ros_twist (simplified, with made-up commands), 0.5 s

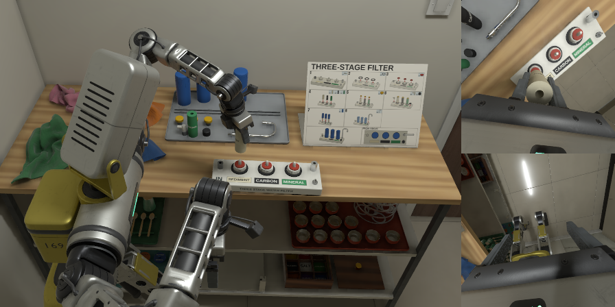R 309 -144 1112, 0 0 -100, 0 -100 0, 110. L 375 357 1030, 21 14 -97, 55 -83 1, 34. Base. Camera 342 -675 1938, 0 72 -69, 100 1 1

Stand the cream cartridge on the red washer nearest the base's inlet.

right_twist: {linear: {x: 0.000, y: 0.000, z: 0.000}, angular: {x: 0.00, y: 0.00, z: 0.00}}
right_gripper: {position: 0.110}
left_twist: {linear: {x: -0.004, y: -0.001, z: -0.073}, angular: {x: 0.00, y: 0.00, z: 0.00}}
left_gripper: {position: 0.024}
cmd_vel: {linear: {x: 0.000, y: 0.000}, angular: {z: 0.000}}
